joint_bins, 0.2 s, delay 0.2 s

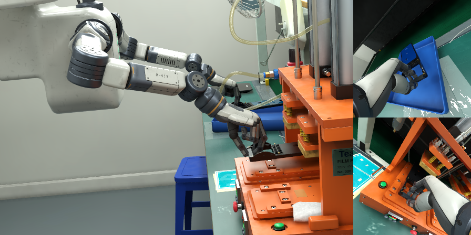R joints 40 85 -62 112 43 -35 49, 448 -337 163, 13 0 -99, 99 2 13, 7, tips 15 36 124, 24 57 125, 5 57 125, -10 43 56, -22 41 51. L joints -1 68 -16 87 47 -32 29, 451 450 85, 12 3 -99, -97 -20 -12, 7, tips 15 -36 125, 24 -57 126, 6 -58 125, -10 -43 56, -22 -42 51. Torso joints 606. Camera 336 -1739 630, -4 97 -25, 99 2 -10

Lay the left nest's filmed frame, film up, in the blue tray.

128 128 128 128 128 128 128 0 128 128 128 128 128 128 128 128 128 128 128 128 128 128 128 136 116 120 113 126 131 119 0 128 128 128 128 128 128 128 128 128 128 128 128 128 128 128 128
